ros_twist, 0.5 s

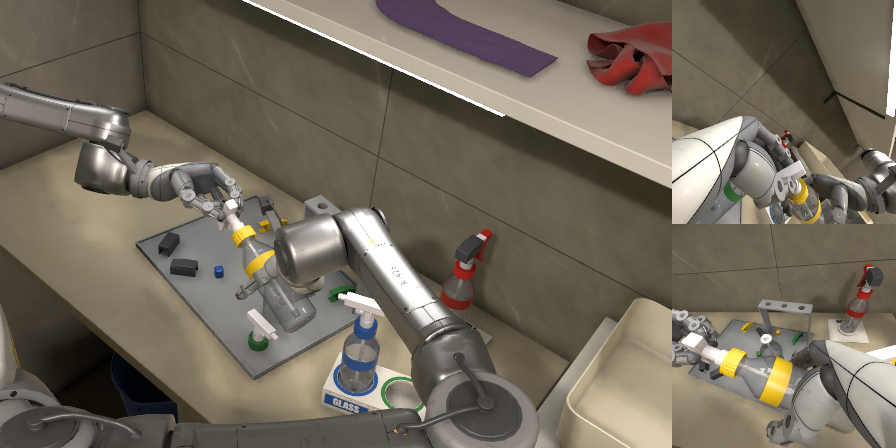R 511 14 203, -36 54 -76, 92 6 -39, 60, tips 12 12 134, 25 89 135, 6 89 135, -12 89 131. L 526 132 273, 4 -99 -12, -100 -3 -6, 10, tips 16 -35 134, 25 -62 135, 6 -60 135, -12 -47 60. Base. Camera 29 -606 976, 55 55 -63, 76 -65 10

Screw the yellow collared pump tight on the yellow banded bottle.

right_twist: {linear: {x: 0.000, y: 0.000, z: -0.002}, angular: {x: 0.00, y: 0.00, z: 0.00}}
right_gripper: {position: 0.060}
right_thumb: {thumb_x: 0.000, thumb_y: 0.000, thumb_z: 0.000}
right_index: {index_x: 0.000, index_y: 0.000, index_z: 0.000}
right_middle: {middle_x: 0.000, middle_y: 0.000, middle_z: 0.000}
right_ring: {ring_x: 0.000, ring_y: 0.000, ring_z: 0.000}
left_twist: {linear: {x: -0.003, y: 0.001, z: -0.003}, angular: {x: 0.00, y: 1.52, z: 0.57}}
left_gripper: {position: 0.000}
left_thumb: {thumb_x: 0.000, thumb_y: 0.000, thumb_z: -0.002}
left_index: {index_x: 0.000, index_y: 0.000, index_z: 0.000}
left_middle: {middle_x: 0.000, middle_y: 0.000, middle_z: 0.000}
left_ring: {ring_x: 0.000, ring_y: 0.000, ring_z: 0.000}
cmd_vel: {linear: {x: 0.000, y: 0.000}, angular: {z: 0.000}}
